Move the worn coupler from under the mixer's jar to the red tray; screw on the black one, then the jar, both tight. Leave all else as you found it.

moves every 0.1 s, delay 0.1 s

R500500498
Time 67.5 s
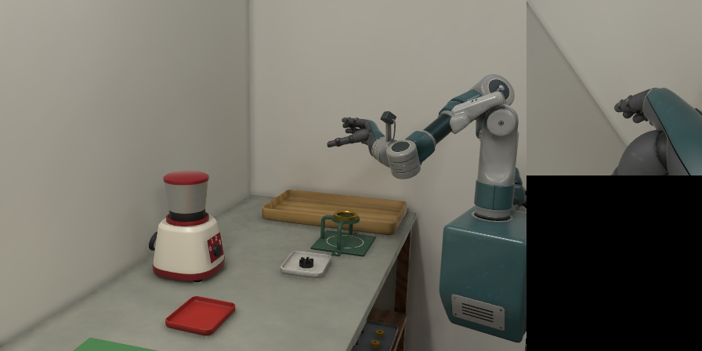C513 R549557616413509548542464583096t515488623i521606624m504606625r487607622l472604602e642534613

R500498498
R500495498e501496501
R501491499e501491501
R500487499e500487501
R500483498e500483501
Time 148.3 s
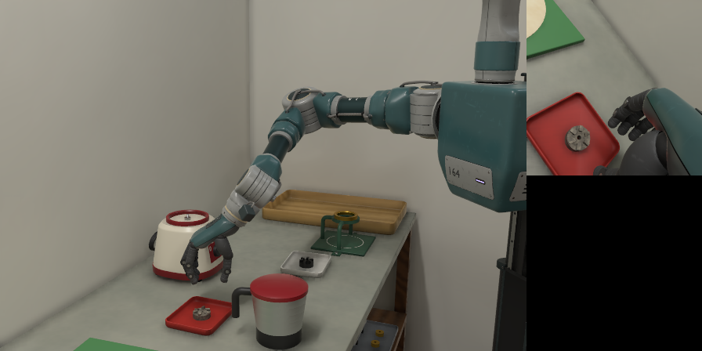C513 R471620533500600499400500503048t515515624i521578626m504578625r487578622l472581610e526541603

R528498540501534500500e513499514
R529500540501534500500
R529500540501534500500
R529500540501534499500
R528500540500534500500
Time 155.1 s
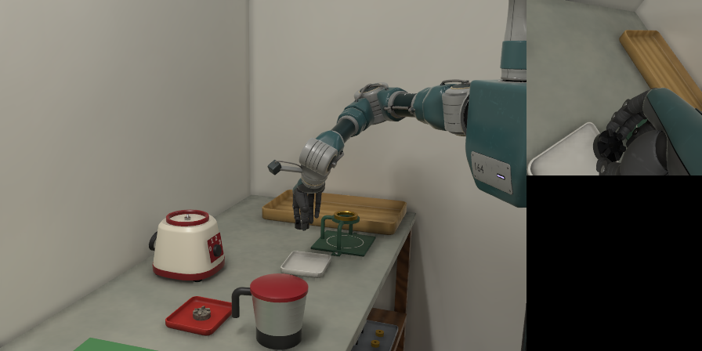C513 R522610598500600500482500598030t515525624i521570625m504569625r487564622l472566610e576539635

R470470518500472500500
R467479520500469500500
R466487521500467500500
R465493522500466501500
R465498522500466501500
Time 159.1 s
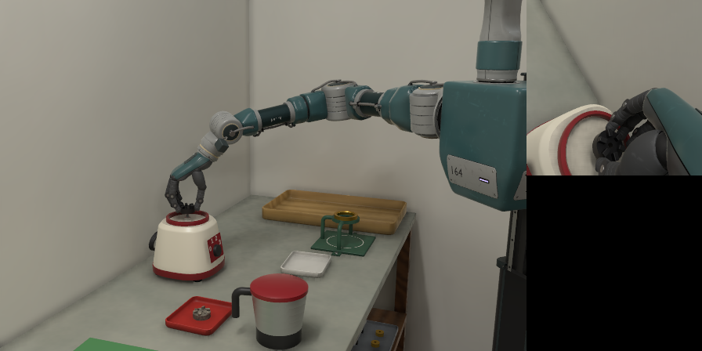C513 R450600592500600500401500484030t516525624i522570625m504569625r487564622l472566610e551537625

R502505499
R502503499
hold
R502500498
hold
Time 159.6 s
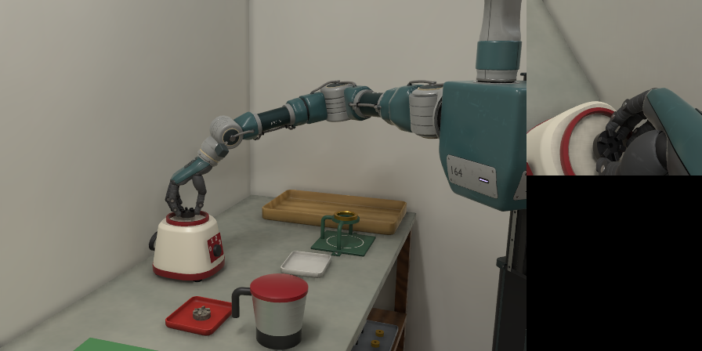C513 R450602592500600500401500484030t515525624i522570625m504569625r487564622l472566610e551537625

hold
R502500498500501500500
R502500498500505500500
R502500498501512500500
R502500498501521499500
R502500498500531500500
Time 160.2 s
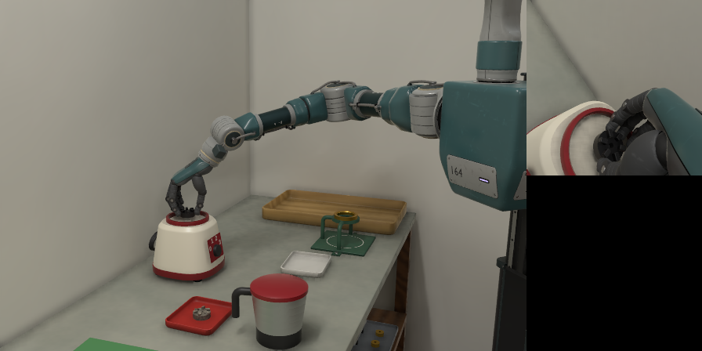C513 R450602592499600500400499497030t514525624i522570625m504569625r487564622l472566610e551537625

R501500498500540500500
R501500497500545500500
R501500497501547500500
R501500497501548500500e467504476
R501499497501549500500
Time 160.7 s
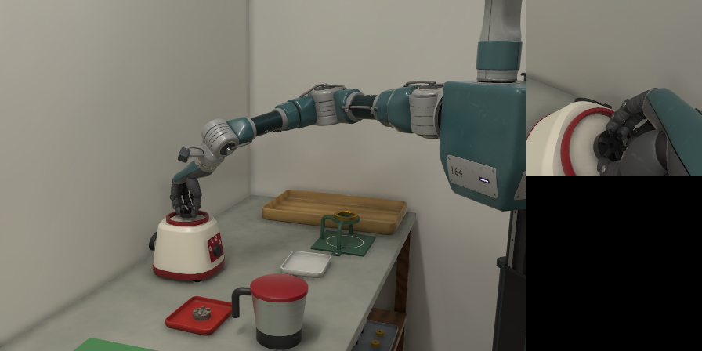C513 R450602592500600500426500568030t514525624i522570625m504570625r487564622l472566610e542539619

R501499497501549500500
R501499498500548500500i498486496
R502499498500548500500
R502499497501548500500
R502499497501547500500
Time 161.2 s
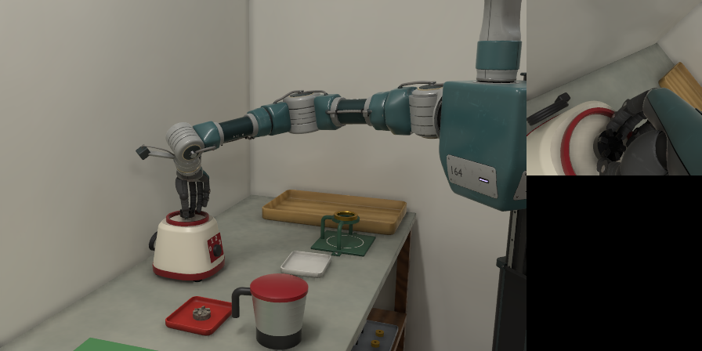C513 R450602592499600500507500600030t515525624i521571625m504570625r487564622l472566610e525542603

R502499497500545500500
R502499497500538500500
R502499497500528500500
R503499497500517500500
hold
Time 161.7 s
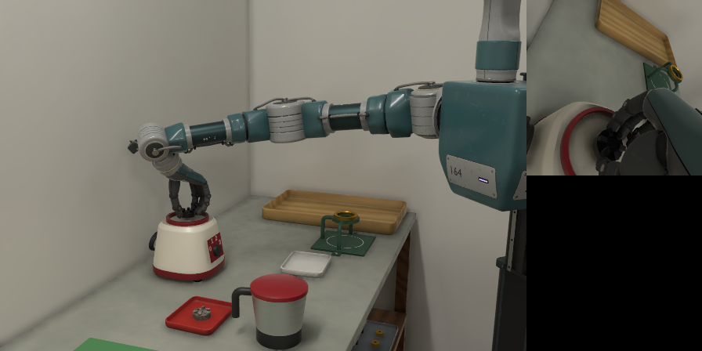C513 R450603592500600500568500573030t516525624i521571625m504569625r487564622l472566610e515545585

hold
hold
R502499499t499519495i499485496
hold
hold
hold
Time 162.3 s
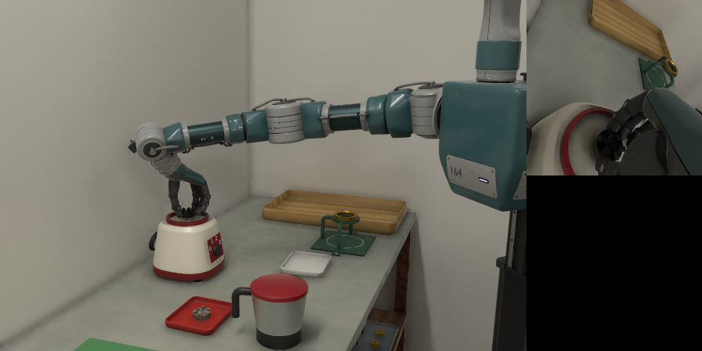C513 R450603592500600500570500571030t516525624i521571625m504569625r487564622l472566610e514545583

R502499499
hold
hold
hold
R502499499t498519494i500485496
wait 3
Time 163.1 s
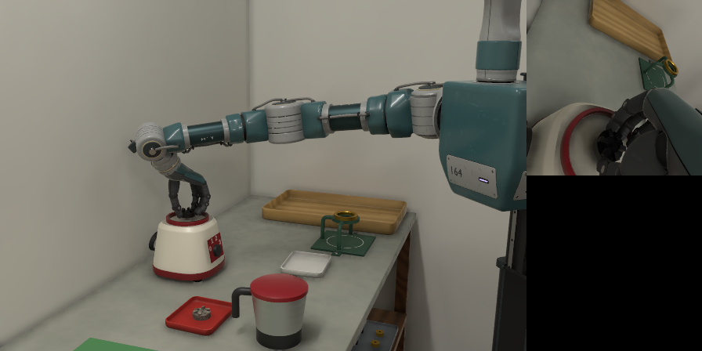C513 R450603592500600500570500571030t515525624i522570625m504569625r487564622l472566610e514545583

R503499497500498500500t500515496i499489497m501494498
R503499496500495501500t500506499i500496499m500498499
R503499496500490501500t500499500i500501500m500501500
R502499497500483500500r500502500l500502500
R502499499500470499500t499498500i500501500m500501500r500503500l500503500
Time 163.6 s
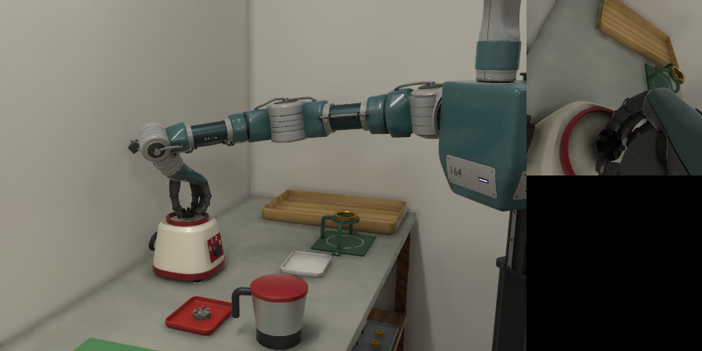C513 R450603591500600500562500579033t516524624i522573625m504571625r487564622l472566610e515545586

R501499500499459500500t499498500i500501500m500502500r500503500l500503500
R501500500499452500500t499494500i500503500m500505500r500506500l500506500
R501500500500450500500t500492500i499506500m500508500r500511500l500512500
R502500500500449500500t500494500i499505500r500511500
R502499500499449499500i499501500m500502500
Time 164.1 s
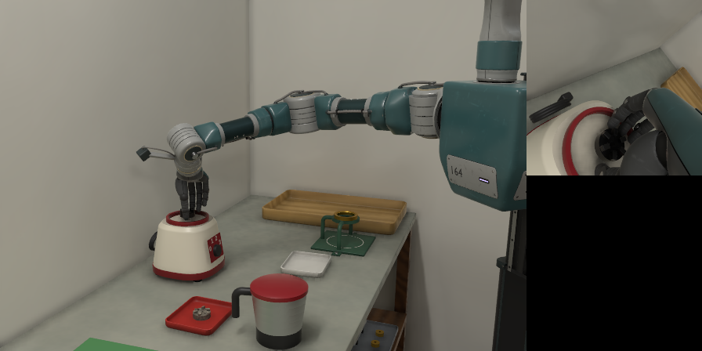C513 R450603591500600500485500599046t515517624i521579625m504578625r487575622l472577610e526542603

R502499500499450499500
R502499500499450500500
R502500500499449500500
R502499501499450500500l501500500
R501499501499454500500
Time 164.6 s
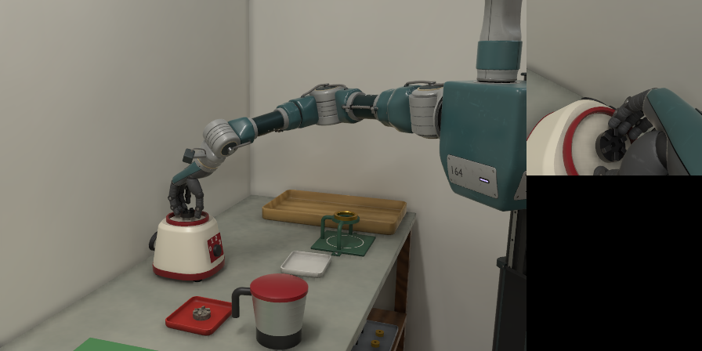C513 R450603591501600501410501544048t515515624i521578625m504579625r487579622l472581610e543539620

R501499501499459501500
R501499501499468501500
R501498501499478500500
R500498501499489500500
R501499500
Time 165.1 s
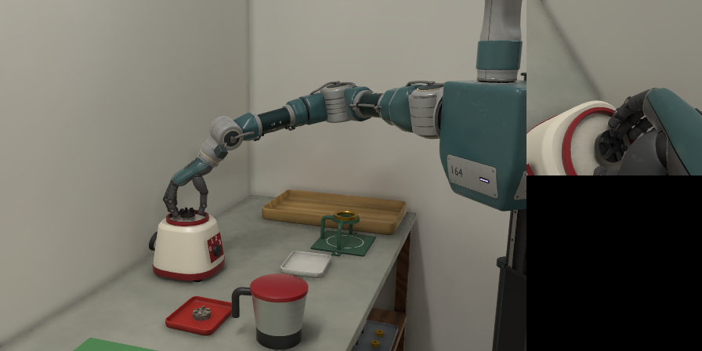C513 R450602592500600501401500485048t515515624i521578625m504579625r487579622l473581610e550538624

hold
R502499499500500500500
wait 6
R502499499
hold
hold
Rt500502500i500498500m500497500r500498500
R501499499500502500500t500508500i500492500m500492500r500492500l500494500
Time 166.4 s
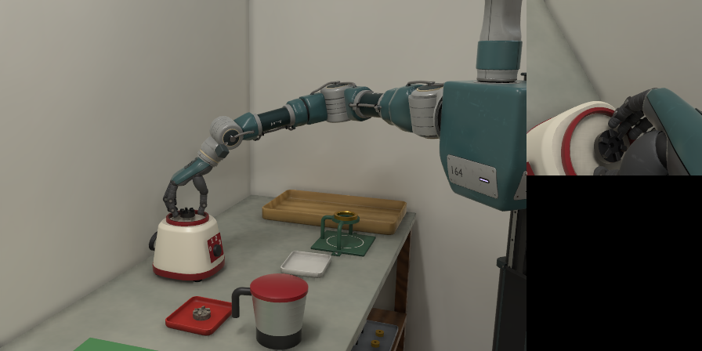C513 R450602592500600500401500484048t515515624i521578625m504578625r487579622l473581610e551538625

R501499499500504500500t500512500i500488500m500488500r500488500l500490500
R502499498500509500500t500511500i500488500m500488500r501488500l500490500
R502499499500516500500t500510501i500500499m500498500r501494500l500490500
R503500499500527500500t502503499i500496498m500499498r500496500l500495500
R502500499501537500500t502509497i500493498m500497498
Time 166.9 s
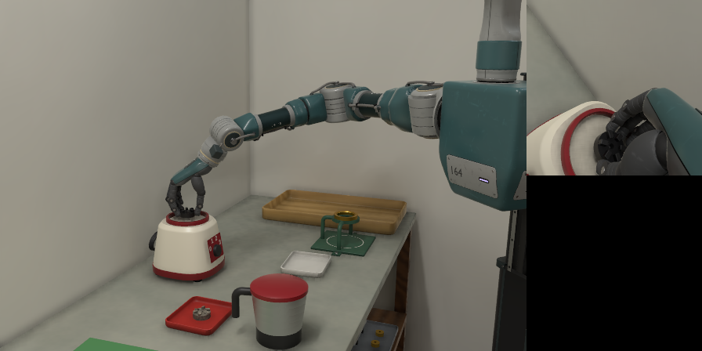C513 R450602592500600500400500503032t514524625i521572626m504570626r488566622l473567610e550538624

R501500499501544501500t502512496i499488498m501493498e479503488
R501499499501549501500
R501499499501551500500t501513497i499488498m500493498r500499500l500499500
R501499499501551500500
R502499498501551500500m500494498e462504467
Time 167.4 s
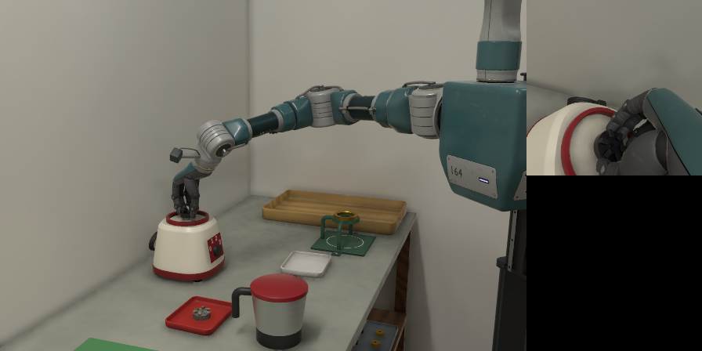C513 R450603592500600499437500578030t515525624i521570626m504569626r487563622l473566610e539540617

R502499498501552500500
R502498499501552500500
R502498498501551499500
R502498498500548499500
R503498498500544500500
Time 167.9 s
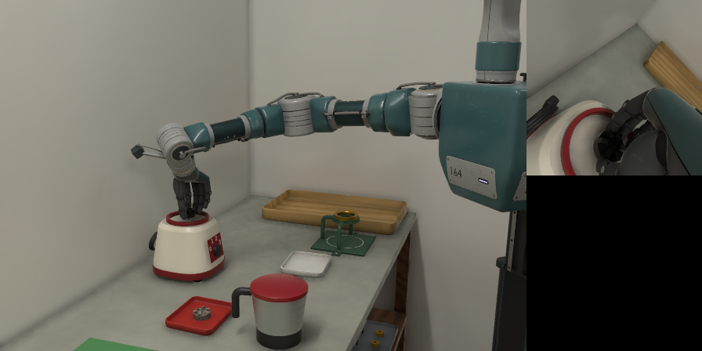C513 R450603592500600500528500596030t515525624i521570626m504569626r487563622l473565610e522543598

R503498498500536500500
R503498497500525500500
R503498497500514500500
hold
R503498497500501500500
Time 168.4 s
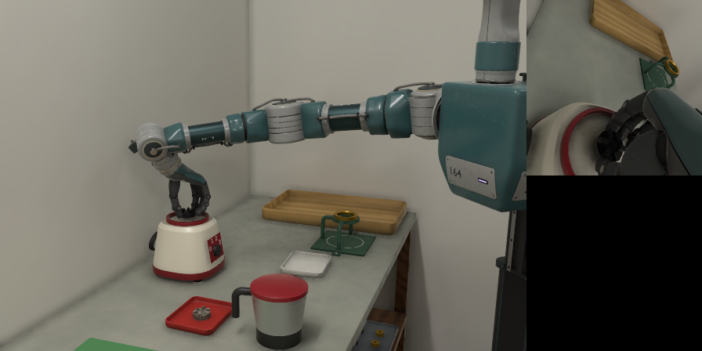C513 R450603592500600500570500571030t516524624i521570626m504569625r487563622l473565610e514545584

hold
R503499499500500500500t498514496
hold
hold
hold
hold
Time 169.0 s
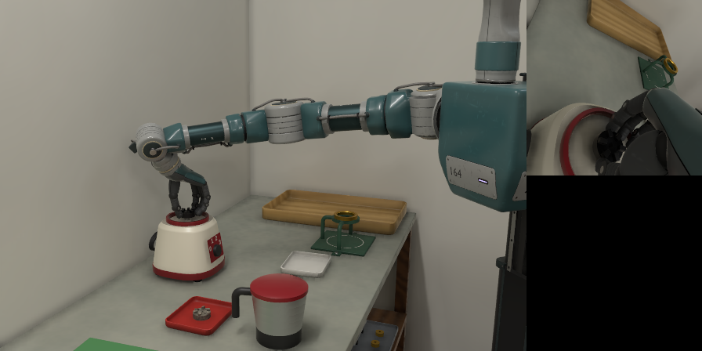C513 R450603592500600500571500570030t516524624i521570626m504568625r487563622l473565610e514545584

R502498497499497500500t499507499i500495499m500498500
R502498497499494500500t500501500i500500501m500500501
R502498497500488500500t500499500i500501500m500501500r500501500l500501500
R502499497500481500500t499498500i500501500m500501500r500502500l500502500
R501499499499469500500t499498500i500501499m500502499r500503500l500503500
R501499500499459500500t499497500i500501499m500503499r500504500l500504500
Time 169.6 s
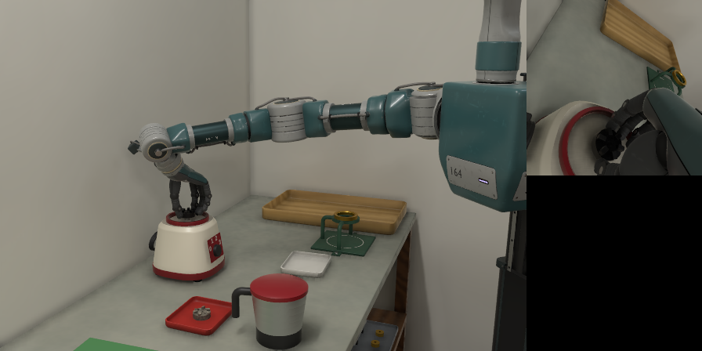C513 R450603591500600500558500581034t517523624i522573627m503570626r487564622l473566610e516545588

R501499500499453500500t500493500i499507499m500509499r500510500l500511500
R501500499500450499500t499494500i499506499r500513500l500512500
R502500499500449499500i500503500m501505500l500509499
R502500500499449500500m501500500
R502499500499449500500i500499500
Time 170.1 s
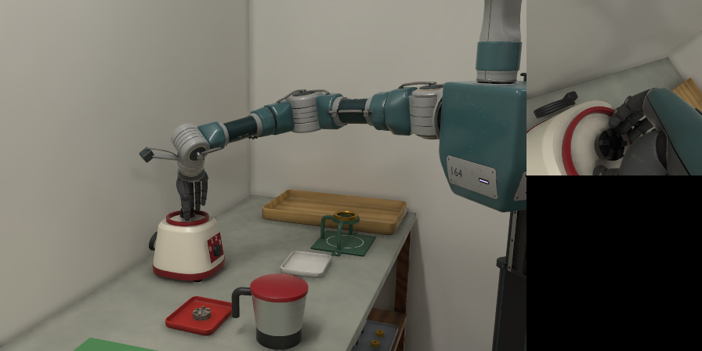C513 R450603591501600500475500597049t515516624i521580625m504579625r487578622l472580610e529541607

R502499500499449500500
R501499500499449500500
R501499500499450500500
R501499500499453500500
R501499500499458501500
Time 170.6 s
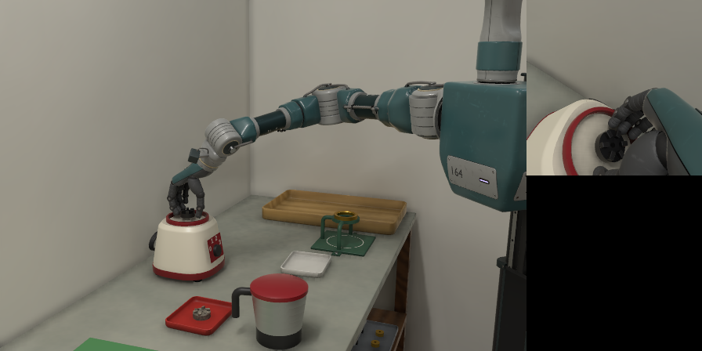C513 R450603592501600501406501535048t515515624i521579625m504578625r487579622l472581609e546539622

R501499501499468501500
R501499501499479500500
R500498500499490500500
R501498500499497500500
hold
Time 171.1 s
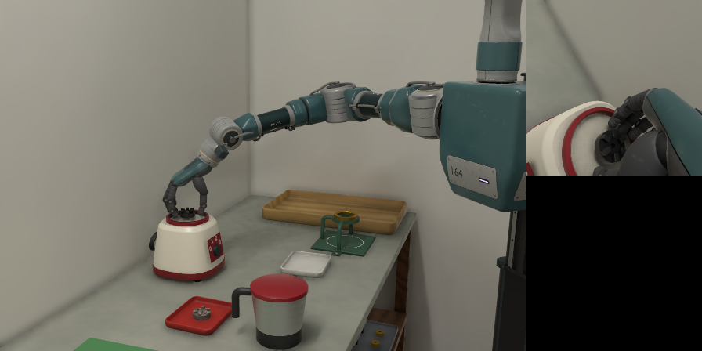C513 R450603592500600501401500484048t515515624i521579625m504578625r487579622l472581609e550538624

hold
R501500499
hold
R501499499500501500500t500506500i500494500m500495500r500494500l500493500
R502499499500503500500t500511500i500489500m500489500r500488500l500487500
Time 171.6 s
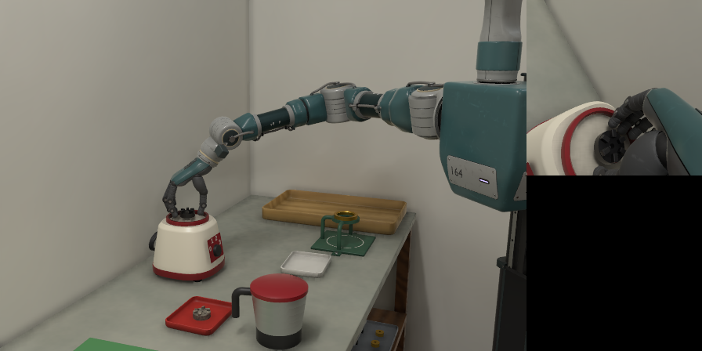C513 R450603592500600500401500483048t515515624i521579625m504578625r487579622l472581609e550538624

R502499499500507501500t500512500i500488500m500488500r500488500l500487500
R501499499500513500500t500511500i500489500m500489500r500492500l500494500
R501499499500522500500t500502499i500499499m500500499r500497500
R502500499501533500500t501508497i500497498m500500498
R502500499501542500500t502515496i499494498m500498498
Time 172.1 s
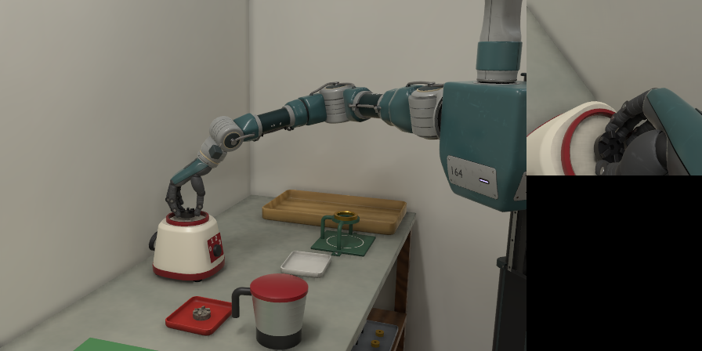C513 R450602592500600499400500504032t514522625i521569626m504569626r487566622l472567609e550538624

R501499499501547501500i499492498m500496499e475501485
R500498499501550501500i499490498m500494499r500499500l500499500
R500498500501551500500t501513497
R500498500500552500500i500489498m500493498r500498500l500498500
R501498500500552500500t501514497i500490498m500494498
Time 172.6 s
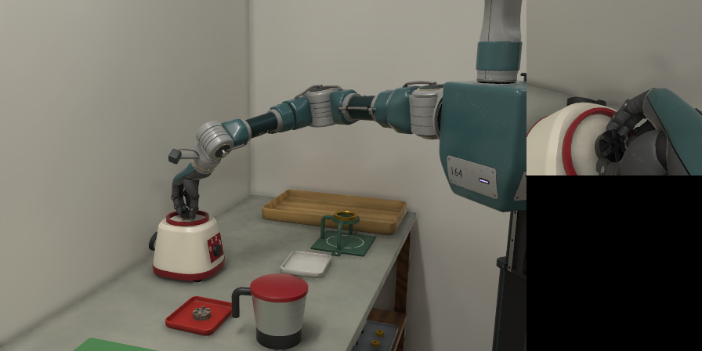C513 R450603592500600500438500579031t515524624i521570625m504570625r487565622l472567609e537540615

R501498499501551500500
R501498499501551500500
R501498499501550500500
R502498498500546500500
R502498498500539500500
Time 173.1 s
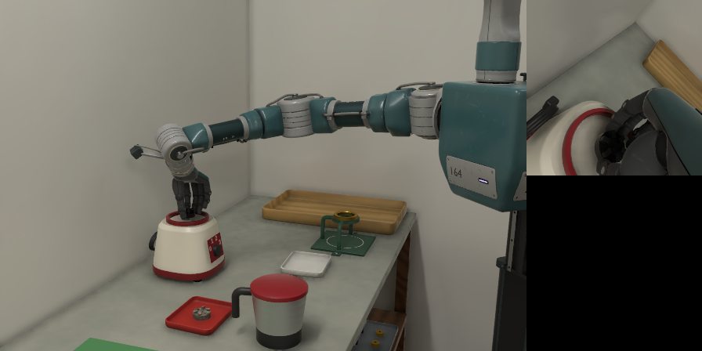C513 R449603592500600500529500596031t514524624i522569625m504570625r487563622l472565609e520544595

R502498498500529501500
R502497498500519501500
R502498498500509500500
hold
hold
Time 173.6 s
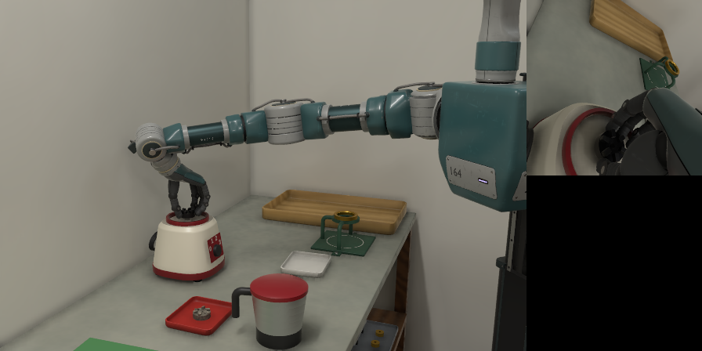C513 R449603592500600500570500571031t515524624i522570626m504570625r487563622l472565609e514546583

R501498498500497500500t502512497i499492498m500495498
R501498498500494500500t501505499i500497499m500498499
R502498498499489501500t500499500i501500500m500501500
R502498498499482501500t499498500i501500500r500501500l500501500
R502498499500470500500t499498500i500501500m500501500r500503500l500503500
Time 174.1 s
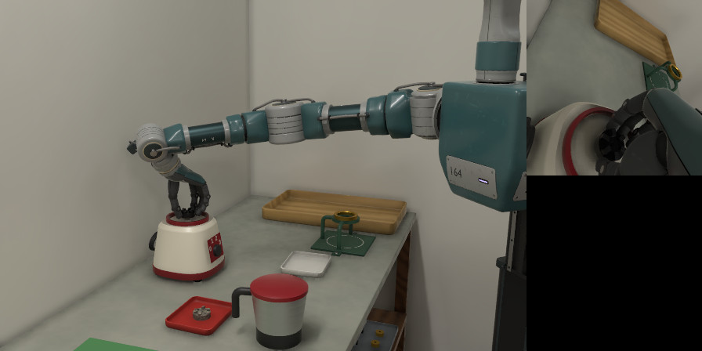C513 R449603592500600500564500577033t516524624i522572626m504572626r487563622l472565609e515545585

R501499499500458499500t499497500m500502500r500504500l500504500
R501499500499452499500t500495500i499503500m500504500r500506500l500506500
R502500500499450500500t500493500i499506499m500507499r500510500l500513500
R503500500499450500500i499505499m500505499r500510500
R503500499499449500500m500502500r500508500
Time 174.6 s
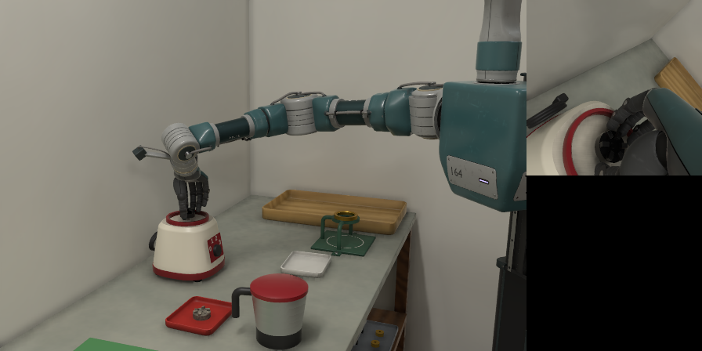C513 R449603592500600500494500600043t515518624i521576626m504577625r487571622l472574609e526542603

R502499499499449500500
R502500500499449500500
R502500500499449500500
R502499500499450500500
R502499500499454500500
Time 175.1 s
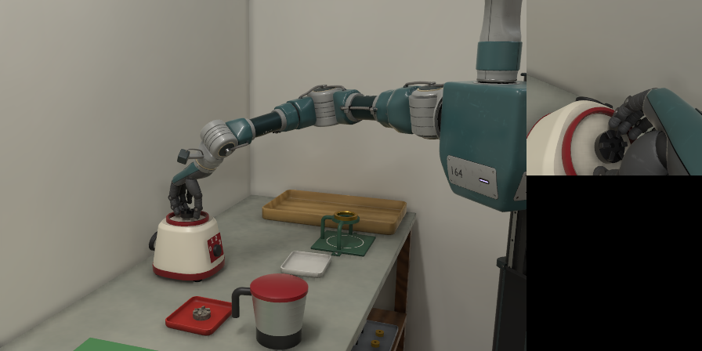C513 R450603592501600500415501552049t515515624i521579625m504579625r487579622l472581609e543539620

R501499500499459501500
R500499500499468501500
R500499501499478501500
R501499501499489500500
hold
